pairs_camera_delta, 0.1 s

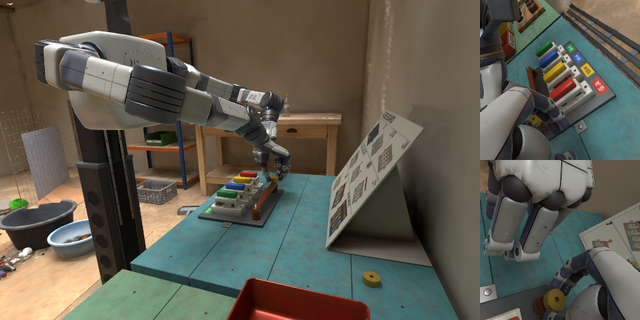R 114 56 863, 4 96 26, 91 -14 38, 25, tips 15 26 124, 24 66 125, 6 65 125, -10 43 56, -22 42 51. L 81 -4 959, 5 97 25, 36 -25 90, 27, tips 15 -26 125, 23 -67 125, 6 -68 126, -10 -40 66, -21 -40 59. Base. Camera 1138, -5 -97 -25

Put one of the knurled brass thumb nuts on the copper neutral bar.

R: position x=+0 y=-1 z=+0 grip=+14 thumb thumb_x=+0 thumb_y=-8 thumb_z=+0 index index_x=+0 index_y=+8 index_z=+0 middle middle_x=+0 middle_y=+10 middle_z=+0 ring ring_x=+0 ring_y=-1 ring_z=+2 little little_x=+0 little_y=-1 little_z=+1 | L: position x=+0 y=+0 z=+0 thumb thumb_x=+0 thumb_y=+0 thumb_z=+0 middle middle_x=+0 middle_y=+0 middle_z=+0 ring ring_x=+0 ring_y=+0 ring_z=-1 little little_x=+0 little_y=+0 little_z=+0 | base forward=+0 left=+0 turn_left=+0.0
